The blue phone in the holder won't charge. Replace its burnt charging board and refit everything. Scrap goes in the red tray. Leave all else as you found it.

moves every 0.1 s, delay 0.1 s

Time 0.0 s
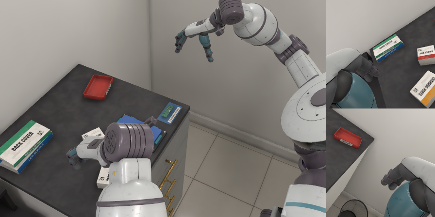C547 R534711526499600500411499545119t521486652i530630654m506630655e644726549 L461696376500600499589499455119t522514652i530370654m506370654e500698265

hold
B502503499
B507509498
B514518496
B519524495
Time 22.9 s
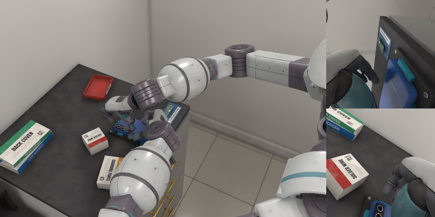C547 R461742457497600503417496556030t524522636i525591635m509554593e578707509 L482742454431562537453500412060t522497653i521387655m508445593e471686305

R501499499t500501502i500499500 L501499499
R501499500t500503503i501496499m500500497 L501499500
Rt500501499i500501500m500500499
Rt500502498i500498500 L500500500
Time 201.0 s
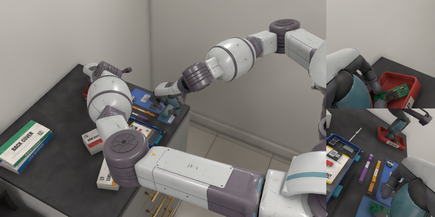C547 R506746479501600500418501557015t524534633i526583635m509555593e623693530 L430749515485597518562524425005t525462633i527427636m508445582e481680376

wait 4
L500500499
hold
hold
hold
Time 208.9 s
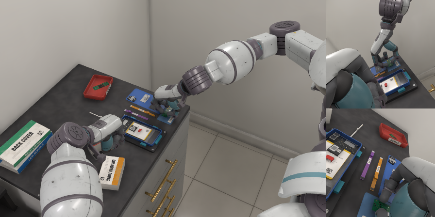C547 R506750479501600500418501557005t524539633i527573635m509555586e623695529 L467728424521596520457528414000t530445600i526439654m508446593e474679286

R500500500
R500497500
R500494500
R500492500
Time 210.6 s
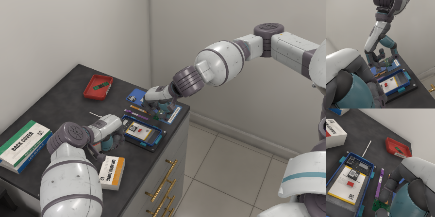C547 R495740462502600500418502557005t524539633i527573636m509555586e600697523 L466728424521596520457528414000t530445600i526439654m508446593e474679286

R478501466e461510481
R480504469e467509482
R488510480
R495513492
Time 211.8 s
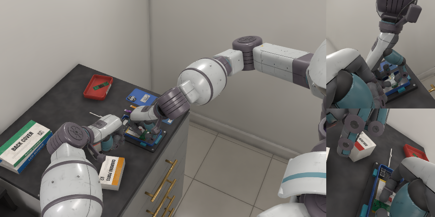C547 R485745447502600500419502558005t524539633i527573636m509555586e586703515 L467728424521596520457528414000t530445600i526439654m508446593e474679286

R500504500
hold
hold
Rt500502499i500498499
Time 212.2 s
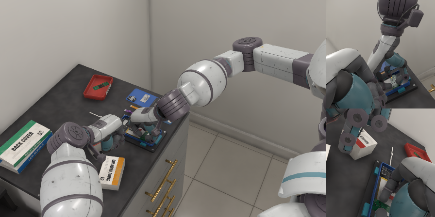C547 R485747447502600500419502558005t525539633i527573635m509555585e587704515 L467728424521596520457528414000t530445600i526439654m508446593e474679286

Rt500500501i500499500
Rt500499500i500501500
hold
Rt500499499i500502500
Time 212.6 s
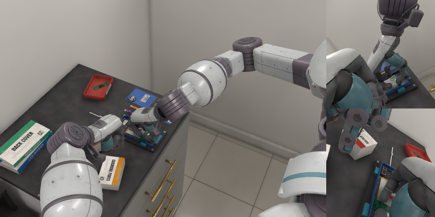C547 R485747447502600500419502558006t525538633i527573635m509555585e587704515 L467728424521596520457528414000t530445600i526439654m508446593e474679286

Rt500498499i500502500
Rt500495500i499507500
Ri499510500m500500504
Rt500498501i498509501m500500506
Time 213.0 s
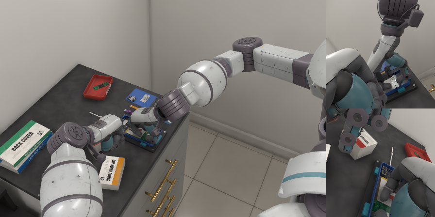C547 R485747447502600500419502558013t525534633i527580635m509555586e587704515 L467728424521596520457528414000t530445600i526439654m508446593e474679286

Rt499501500i498506500m500500506
Rm500500504
Ri499502501
hold
Ri499500501
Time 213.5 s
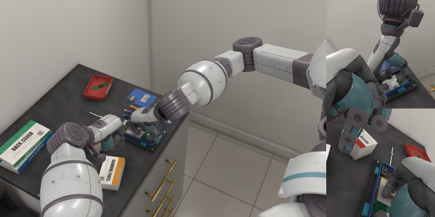C547 R485747447502600500419501558014t524535633i525585635m509555592e587704515 L467728424521596520457528414000t530445600i526439654m508446593e474679286

Ri499499501m500500501
R500497500
R500489500i499498501
R499487500i500498500
Ri500498499
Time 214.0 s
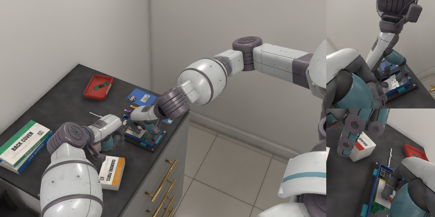C547 R485743447502600500419501558014t524535633i525583636m509554593e586702515 L467728424521596520457528414000t530445600i526439654m508446593e474679286

R500499500
hold
hold
R505490509500498500500e508490509
R510481518500494500500e520482518
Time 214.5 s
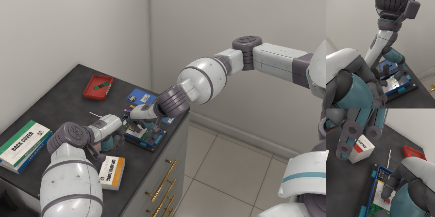C547 R486743447502600500418502558013t524535633i526582635m509554593e586702515 L467728424521596520457528414000t530445600i526439654m508446593e474679286

R513482522500484500500e534480523
R515490522499475500500e544480525 L503500502
R515494521499470501500e548480524 L509504510503500499500
R514495520499469501500e547480521 L515508519505499497500
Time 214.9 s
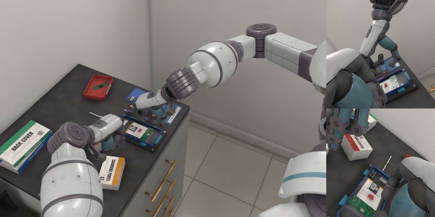C547 R492736458501600501404501527013t524535633i526582635m509554593e604692526 L468728426522595522457529415000t530445600i526439654m508446593e474680287

R513495520499469501500 L517509522506499497500
R513495521499469501500 L517507522506499497500
R513495521499469500500 L517508521506499497500e501514510
R513495520499469500500 L517509522506500497500e501515510
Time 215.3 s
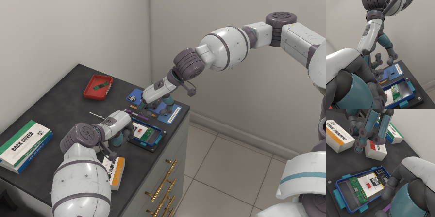C547 R498734466501600502402501481013t524535633i526582635m509554593e620684532 L476732436526592530460538417000t530445600i526439654m508446593e475686291

R512496519499471500500 L521512527508500496500e503522514
R510498517499475500500 L524517531509499495500e505529516
R505498511499485500500 L517519522506499497500e506524512
L507519509503499499500e505517505
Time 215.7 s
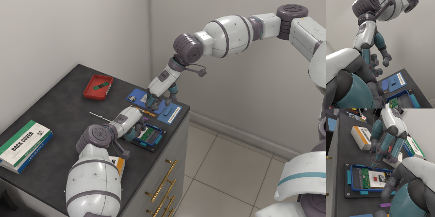C547 R502733473500600501414500449013t524535633i526582635m509554593e626679534 L485737447531587539463548421000t530445600i526439654m508446593e476694296

L501510502e503508501
hold
hold
hold
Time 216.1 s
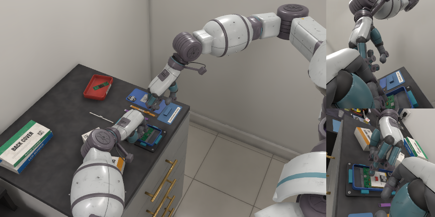C547 R502732473500600501415500448013t524535633i526582635m509554593e626679534 L485741448531586541463550422000t530445600i526439654m508446593e477698298

hold
hold
L500505499
L500509499
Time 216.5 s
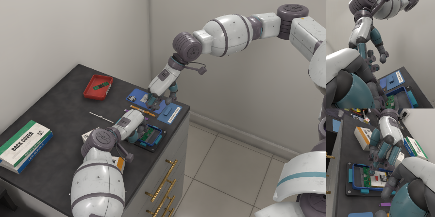C547 R502733473500600501415500448013t524535633i526582635m509554593e626679534 L486741448531586540463550421000t530445600i526439654m508446593e477698298

L500510500
L500507500
L503505499
L506502498
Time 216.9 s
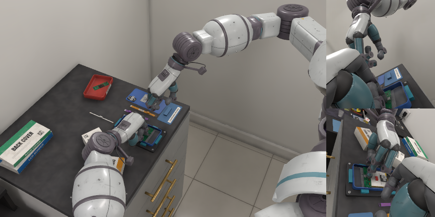C547 R502733473500600501415500448013t524535633i526582635m509554593e626679534 L486745448531586541463550422000t530445600i526439654m508446593e478701298

L507502497
L506502497i500502499
L505503497
L505504498
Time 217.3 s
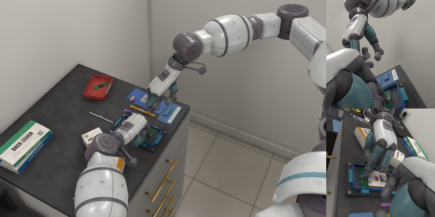C547 R502733473500600501415500448013t524535633i526582635m509554593e626679534 L488745446531586541463550422000t530446600i526439654m508446593e478701296

L506504498i500501500
L507504497e500498497
L507504497
L506502498i500502499
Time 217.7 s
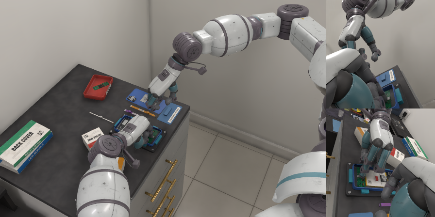C547 R502733473500600501415500448013t524535633i526582635m509554593e626679534 L491745445531586541463550422000t530446600i526439654m508446593e479700295

L505503498
L505502498
L504498498i500501500
L502494499
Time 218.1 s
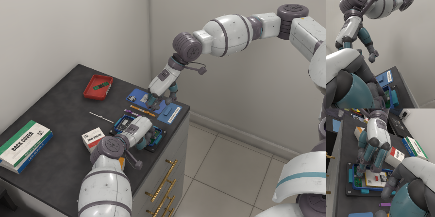C547 R502733473500600501415500448013t524535633i526582635m509554593e626679534 L493745444531586541464550421000t530446600i526440654m508446593e479700293

L501491499i500501500
L500490500
L500493500
Li500499500
